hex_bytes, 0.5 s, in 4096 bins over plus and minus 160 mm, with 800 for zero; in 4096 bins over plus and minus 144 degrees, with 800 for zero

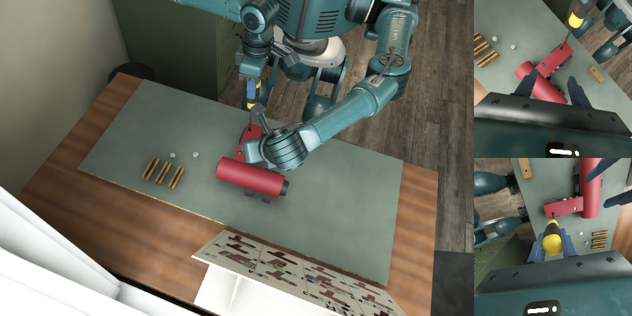R 61 604 583, 1 100 -1, -31 0 -95, 28. L 75 670 457, -17 79 59, 96 0 27, 60. Base. Camera 839, 3 85 53, 100 -3 0

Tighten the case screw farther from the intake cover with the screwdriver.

80B80780280C7FC497D4A800800800800800800756800800800
